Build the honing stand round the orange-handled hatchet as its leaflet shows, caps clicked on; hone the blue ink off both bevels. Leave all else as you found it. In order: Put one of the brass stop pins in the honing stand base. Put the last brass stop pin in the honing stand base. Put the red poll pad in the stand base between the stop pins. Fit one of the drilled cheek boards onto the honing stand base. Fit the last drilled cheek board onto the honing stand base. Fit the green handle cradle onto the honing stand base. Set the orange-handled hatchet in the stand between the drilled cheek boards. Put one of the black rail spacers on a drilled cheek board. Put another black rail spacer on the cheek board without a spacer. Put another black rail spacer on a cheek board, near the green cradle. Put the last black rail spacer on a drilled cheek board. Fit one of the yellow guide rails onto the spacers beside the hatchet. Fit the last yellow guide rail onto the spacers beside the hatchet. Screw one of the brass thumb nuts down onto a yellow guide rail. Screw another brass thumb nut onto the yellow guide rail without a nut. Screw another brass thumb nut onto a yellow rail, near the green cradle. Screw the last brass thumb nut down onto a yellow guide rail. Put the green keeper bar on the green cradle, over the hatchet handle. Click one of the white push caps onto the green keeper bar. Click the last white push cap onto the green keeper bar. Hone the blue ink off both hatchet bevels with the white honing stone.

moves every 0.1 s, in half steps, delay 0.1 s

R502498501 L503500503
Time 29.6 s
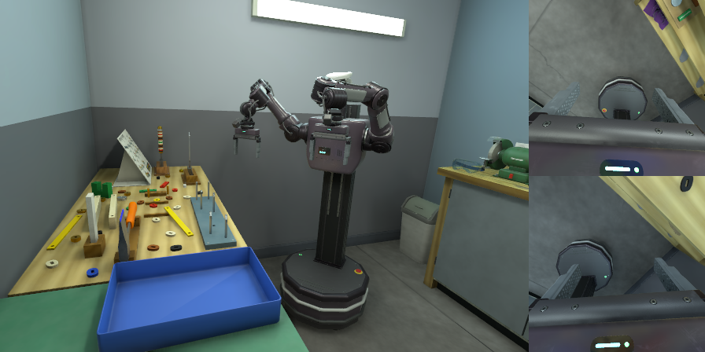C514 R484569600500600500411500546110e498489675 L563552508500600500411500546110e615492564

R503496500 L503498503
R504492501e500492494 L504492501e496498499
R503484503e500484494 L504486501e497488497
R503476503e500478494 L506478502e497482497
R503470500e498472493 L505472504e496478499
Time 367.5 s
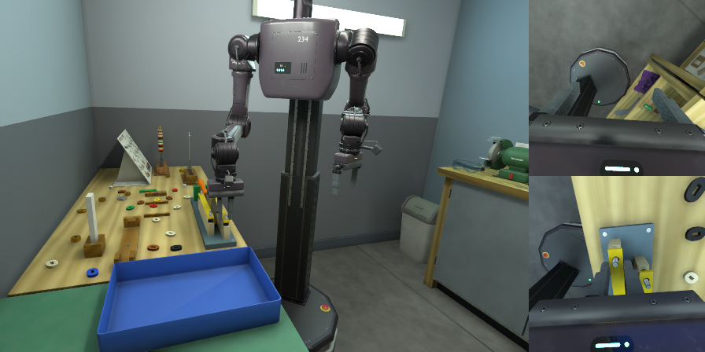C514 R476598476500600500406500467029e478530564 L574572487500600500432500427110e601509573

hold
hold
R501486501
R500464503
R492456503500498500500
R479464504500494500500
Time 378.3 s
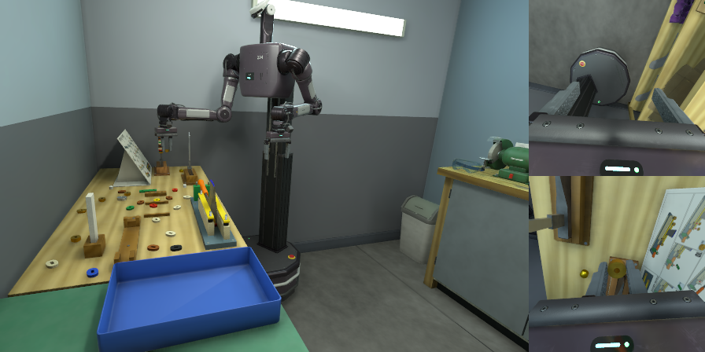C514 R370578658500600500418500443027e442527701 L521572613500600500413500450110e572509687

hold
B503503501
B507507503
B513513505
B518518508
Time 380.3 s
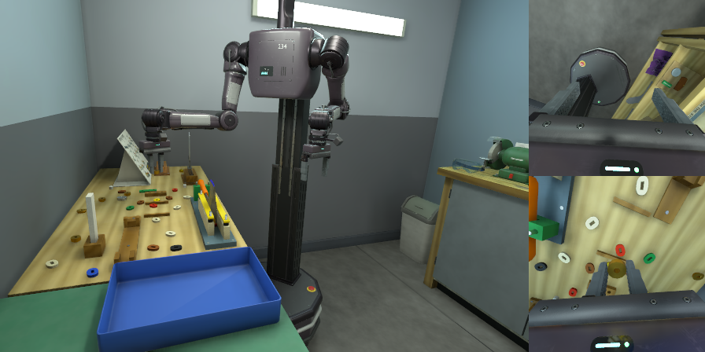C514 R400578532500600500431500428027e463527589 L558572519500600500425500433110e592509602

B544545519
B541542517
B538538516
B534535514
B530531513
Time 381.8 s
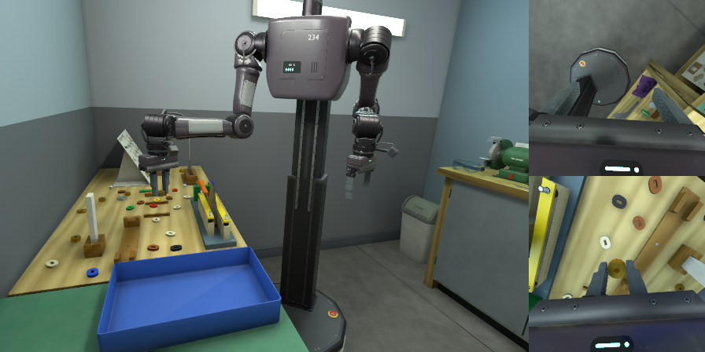C514 R424578475500600500439500421027e480527537 L582572478500600500433500426110e608509564

hold
hold
hold
hold
hold
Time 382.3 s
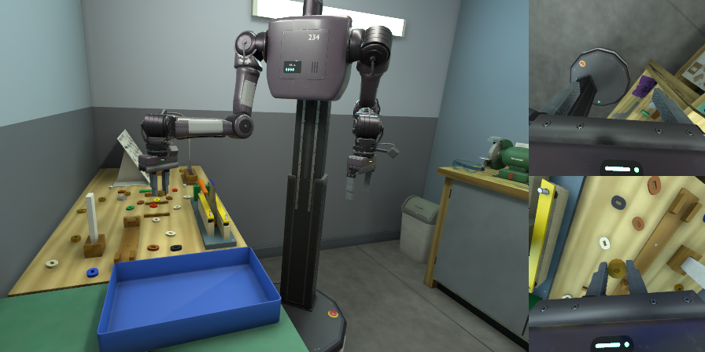C514 R424578474500600500439500421027e480527537 L583572477500600500432500426110e608509564

R524506499500510500500
R548514495500520500500
R567518494500528500500
R575520494500534500500
R579522493500536500500
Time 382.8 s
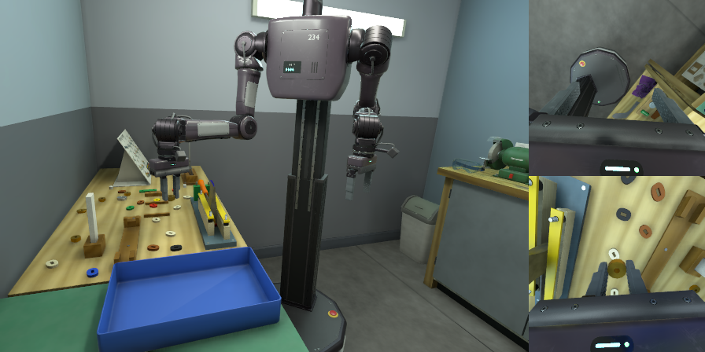C514 R437582473500600500424501435027e485529544 L583572477500600500433500426110e608509563

R578520494500534500500
R578516494499534499500
R581512491499536499500
R584508491500536500500
R582504493500534500500
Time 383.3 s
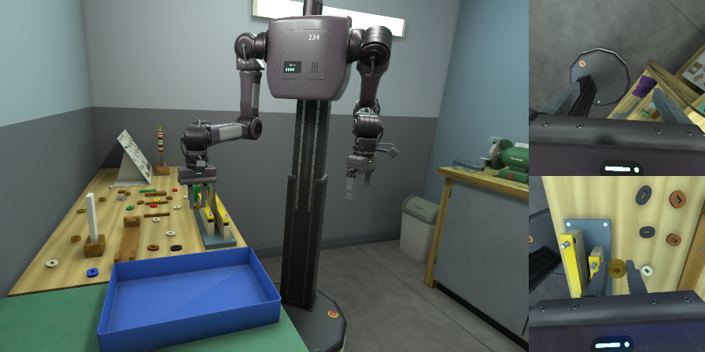C514 R459587470500600500406500465027e489530553 L583572477500600500433500426110e608509563

R581500491499534499500
R576498493500532500500
R559500495500526500500
R541500496500518500500
R521498499
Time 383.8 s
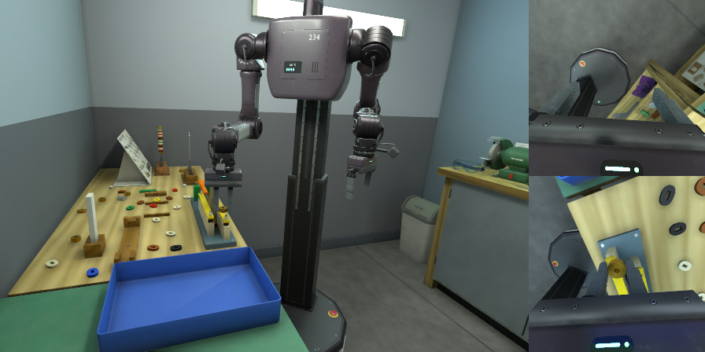C514 R477587468500600500400500490027e489530557 L583572477500600500432500426110e608509563

R507498502499502499500
hold
R500498503500500500500
hold
R499500504
R500504508
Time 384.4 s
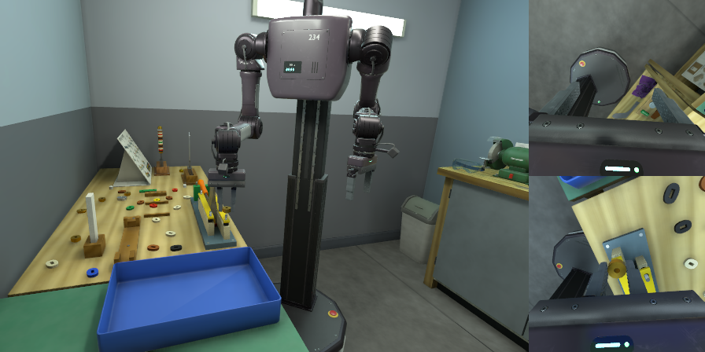C514 R478587469501600500400501492027e490530557 L583572477500600500432500426110e608509563

R498506513
R498504513
R497504511
R498506510
R498506510
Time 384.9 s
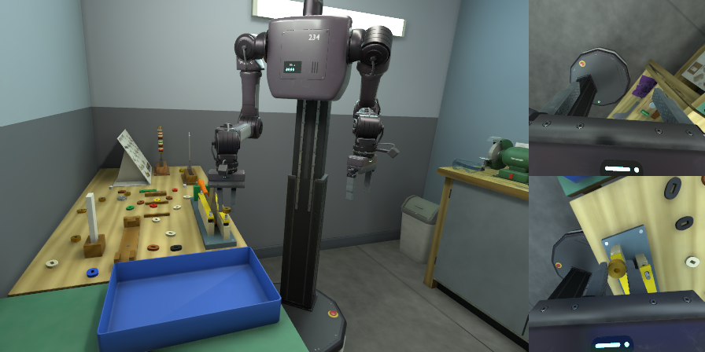C514 R478589471501600500400501491027e490530560 L583572477500600500433500426110e608509563

R498506510
R498506507
R501510504
R501510501
R500510500
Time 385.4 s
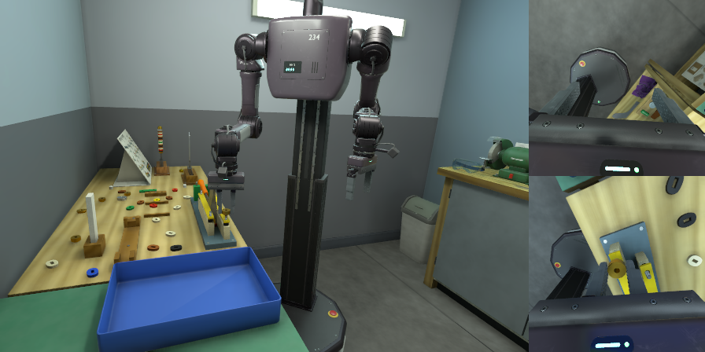C514 R477591472500600500400500492027e489529561 L583572477500600500433500426110e608509563

R501510501
R500510503
R500508503
hold
hold
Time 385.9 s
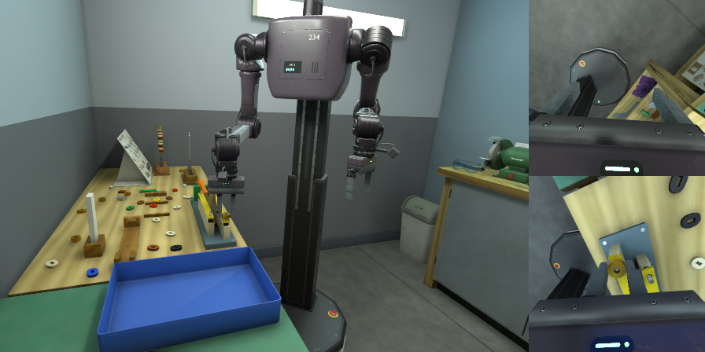C514 R477594472501600500400500492027e488529561 L583572477500600500433500426110e608509563

R501502501501544501500
R501502501501590501500
R501502501500608500500
R501502501500608500500
R501502501500608500500
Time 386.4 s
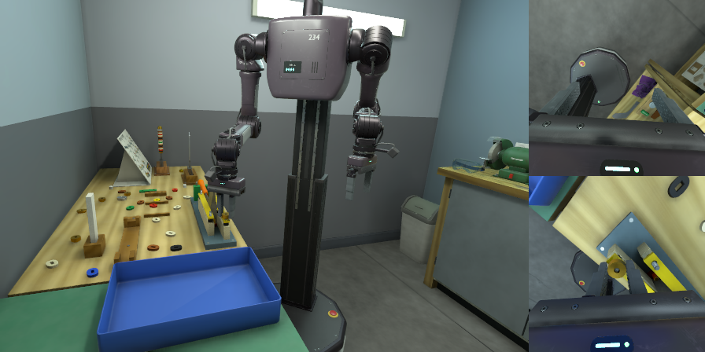C514 R477594472500600500415500552027e489529561 L583572477500600500432500426110e608509563

R501502501500608500500
R501502501500608500500
R501502501500608500500
R501502501500608500500
R503502500500608500500
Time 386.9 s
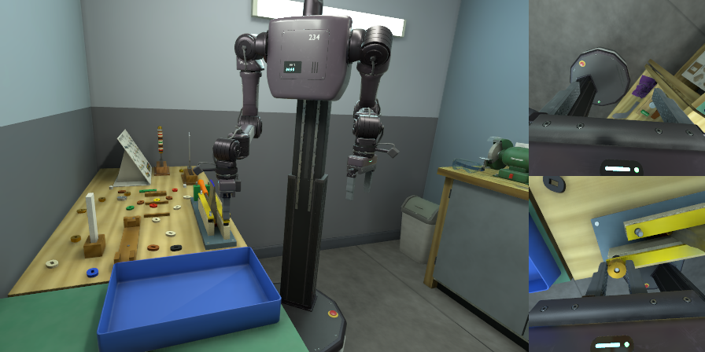C514 R477594473500600500500500600027e490529560 L583572477500600500432500426110e608509563

R501500499500608500500
R501500499500608500500
R501500499500610500500
R501500499500602500511
R500500500500562500500
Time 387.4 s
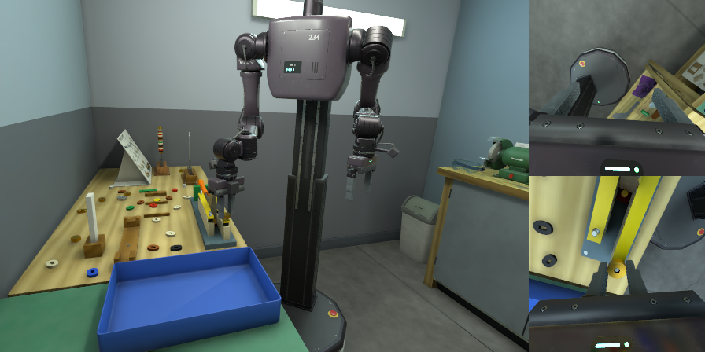C514 R477594473500600500589500546027e492530554 L583572477500600500433500426110e608509563

R500498500500512500500
R500498500500458500500
R500498500499418499500
R500500503499400499500
R500498503500396500500
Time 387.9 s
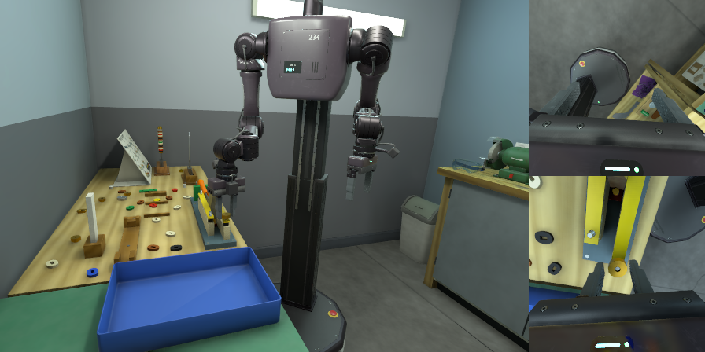C514 R477594472500600500569500573038e491530557 L583572477500600500433500426110e608509563

R500498503500396500500
R501500501499396499500
R501500501499396499500
R500498503500398500500
R500498503500396500500
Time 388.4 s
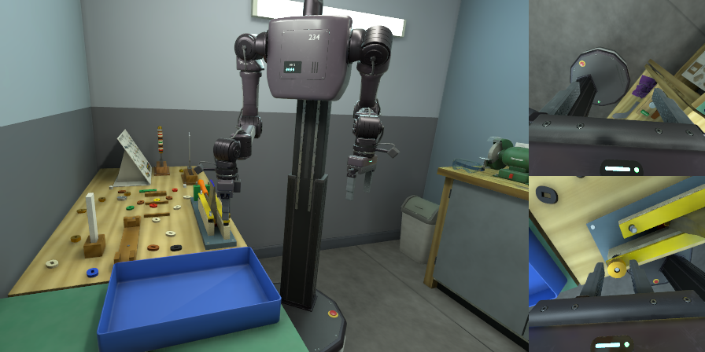C514 R477594473500600500466500594038e489529561 L583572477500600500433500426110e608509563

R501500501500396500500
R501500501500396500500
R499498501499398499500
R501498501499396499500
R501500501500396500500
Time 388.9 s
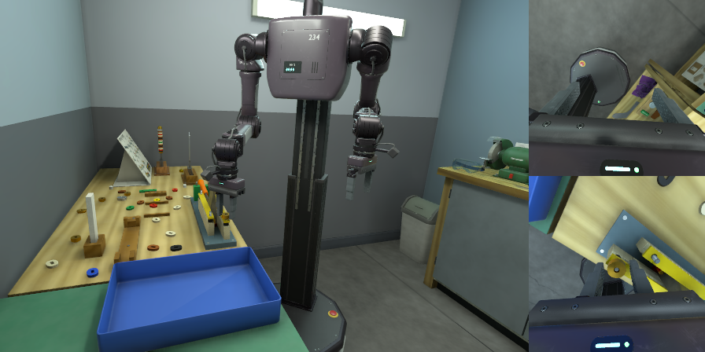C514 R477594473500600500405500532038e489529562 L583572477500600500433500426110e608509563

R499500501500398500500
R501498501500396500500
R501498501500396500500
R501500501500396500462e486502477
R501500501500398500500
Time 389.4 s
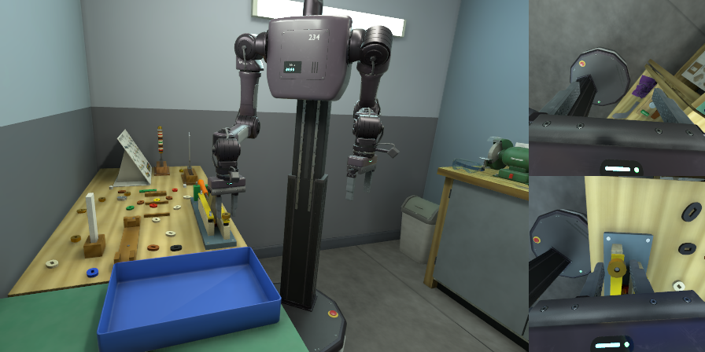C514 R477594473500600500422500438038e486530559 L583572477500600500432500426110e608509563

R500498503500404500500
R500498503501442499500
R501498501500480500500
hold
hold
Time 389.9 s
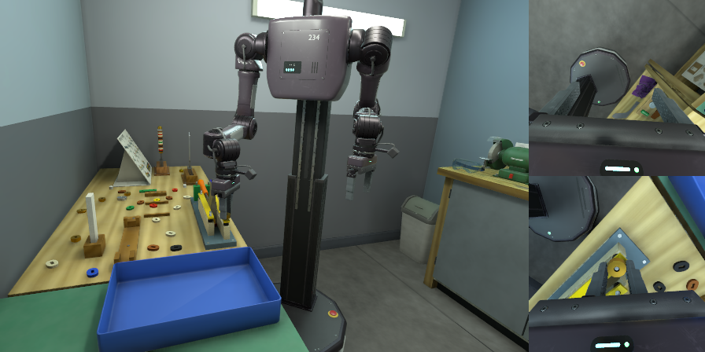C514 R477594473500600500468500405027e484530556 L583572477500600500432500426110e608509563

hold
hold
R501498501500546500500
R501498501500590500500
R501498501500604500500
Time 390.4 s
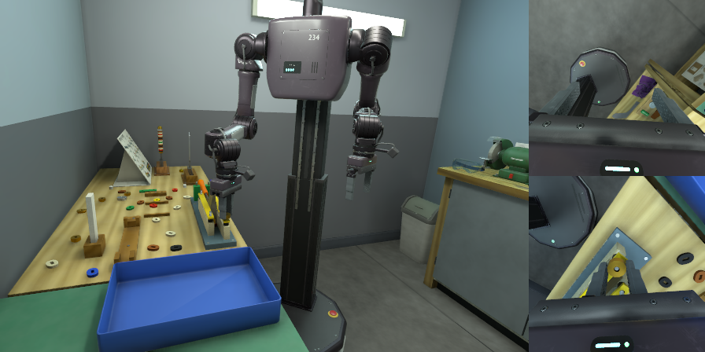C514 R477594473500600500439500421027e485530558 L583572477500600500433500426110e608509563

R500498500500606500500
R500498500500606500500
R500498500500606500500
R500498500500606500500
R500498500500604500500
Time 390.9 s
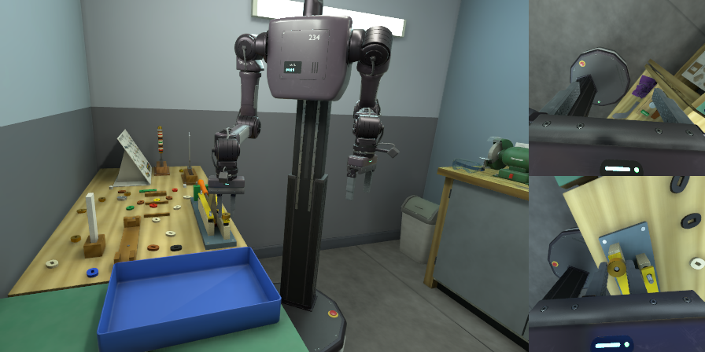C514 R477594473500600500402500520027e488530561 L583572477500600500433500426110e608509563

R500498500500604500500
R499498499499604501500
R499498499500602500500
R497498500500604500500
R497498500499604501500
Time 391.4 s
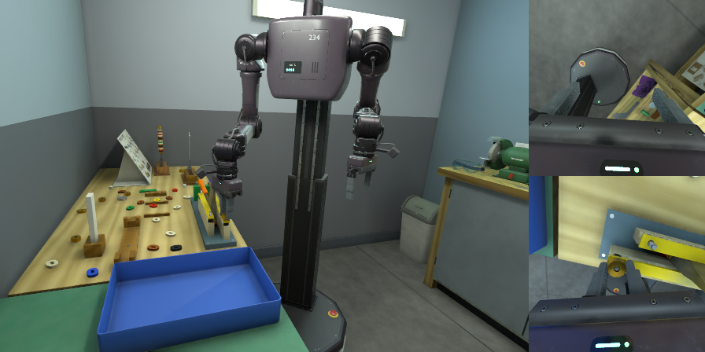C514 R478594473501600500463500593027e490530561 L583572477500600500433500426110e608509563

R497498500499604501500
R497498500500604500500
R497498500500604500500
R496498501501604501500
R497498503501604501500
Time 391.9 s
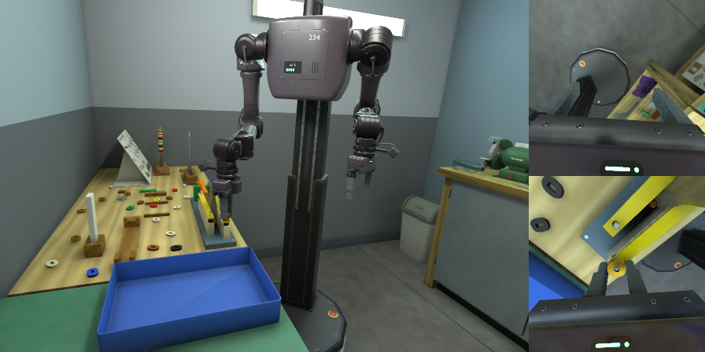C514 R478594472500600500550500587027e491530558 L583572477500600500433500426110e608509563

R497498503500604500500
R497498503500596500511
R497498503500558500500
R497498503500510500500
R497498503500456500500
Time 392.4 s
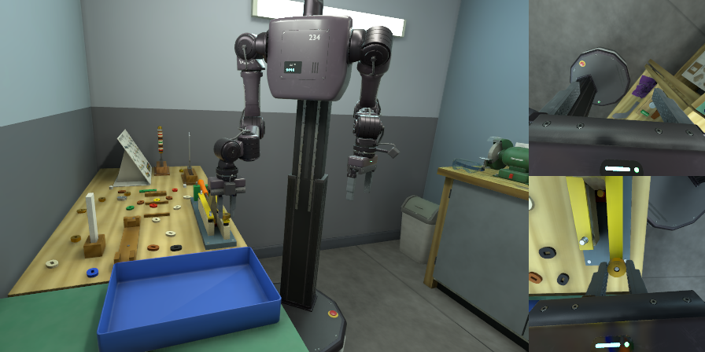C514 R478594472500600500592500540027e493530554 L583572477500600500433500426110e608509563

R497498503500414500500
R500498503500398500500
R501498501500394500500
R501500501500394500500
R501500501500396500500
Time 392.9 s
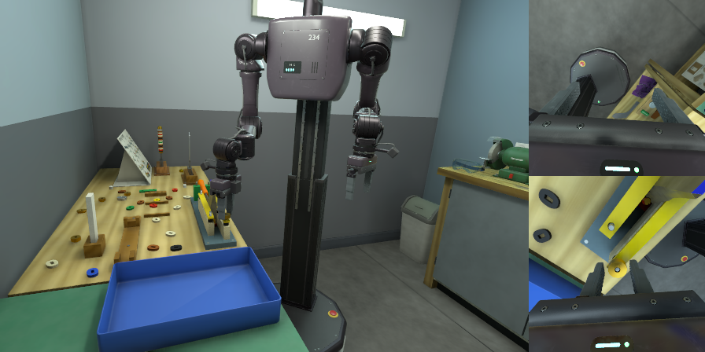C514 R477594472500600500524500597038e490530559 L583572477500600500432500426110e608509563

R501500501500396500500
R500498503499396499500
R500498503500398497500
R501500501500398500500
R501500501500396500500
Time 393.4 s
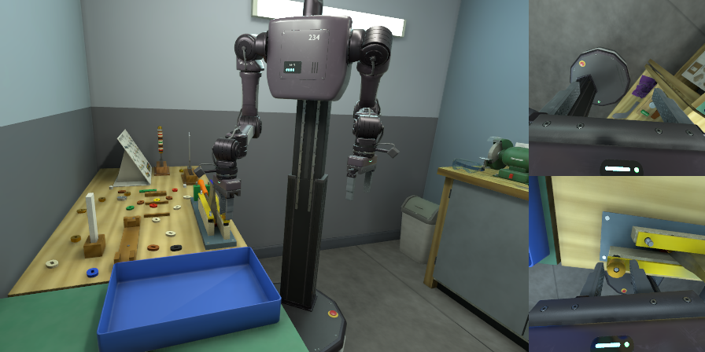C514 R477594473500600500432500573038e489530562 L583572477500600500433500426110e608509563

R501498501500396500500
R501498501500396500500
R500500503500396500500
R500500503500396500500
R500498500500396500500
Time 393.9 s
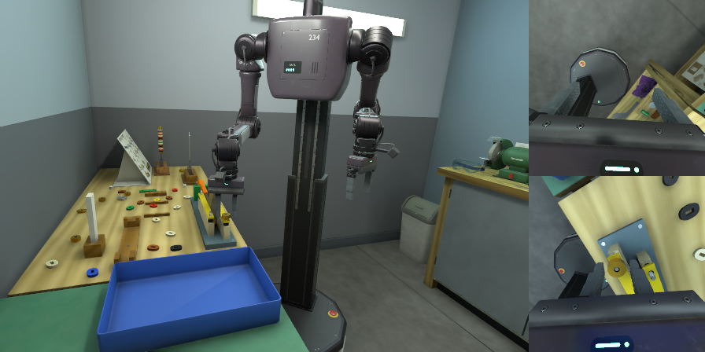C514 R477594473500600500402500482038e487530561 L583572477500600500433500426110e608509563

R500498500501398499500
R501498501501398499462
R501500501499396499500e485500479
R500498503499404499500
R500498503500440500500
